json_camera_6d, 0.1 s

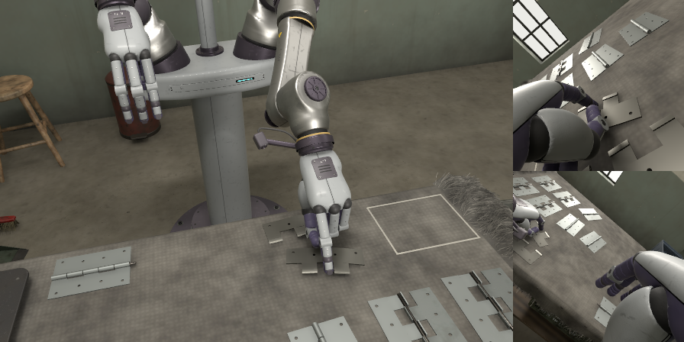R -192 -129 761, 6 81 58, 28 54 -79, 106, tips 16 -12 136, 28 115 137, 5 116 138, -18 116 134. L 110 119 748, 9 88 46, -22 -44 87, 0, tips 36 -86 104, 29 -125 132, 6 -28 83, -11 -25 77. Camera 533, -6 -81 -58
{"right": {"position": [-0.192, -0.129, 0.761], "rotation": [0.958, -0.209, 0.199, 0.282, 0.541, -0.792], "gripper": 0.106, "thumb": [0.016, -0.012, 0.136], "index": [0.028, 0.115, 0.137], "middle": [0.005, 0.116, 0.138], "ring": [-0.018, 0.116, 0.134]}, "left": {"position": [0.110, 0.119, 0.748], "rotation": [-0.973, 0.176, -0.152, -0.215, -0.436, 0.874], "gripper": 0.000, "thumb": [0.036, -0.086, 0.104], "index": [0.029, -0.125, 0.132], "middle": [0.006, -0.028, 0.083], "ring": [-0.011, -0.025, 0.077]}}

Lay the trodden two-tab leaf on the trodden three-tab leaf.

{"right": {"position": [-0.192, -0.129, 0.761], "rotation": [0.958, -0.209, 0.199, 0.282, 0.541, -0.792], "gripper": 0.106, "thumb": [0.016, -0.012, 0.136], "index": [0.028, 0.115, 0.137], "middle": [0.006, 0.116, 0.138], "ring": [-0.018, 0.116, 0.134]}, "left": {"position": [0.117, 0.116, 0.752], "rotation": [-0.972, 0.177, -0.153, -0.217, -0.440, 0.872], "gripper": 0.000, "thumb": [0.036, -0.086, 0.104], "index": [0.030, -0.123, 0.132], "middle": [0.005, -0.028, 0.083], "ring": [-0.011, -0.025, 0.077]}}
